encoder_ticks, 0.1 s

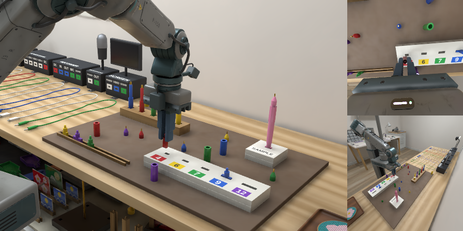R joints -92 -45 -112 109 -48 62 14, 424 -299 889, -1 1 -100, -23 -97 0, 10. Torso joints 447. Camera -397 -722 1281, 84 41 -35, 45 -89 3
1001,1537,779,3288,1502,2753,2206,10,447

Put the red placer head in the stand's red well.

997,1530,773,3277,1496,2754,2201,0,447
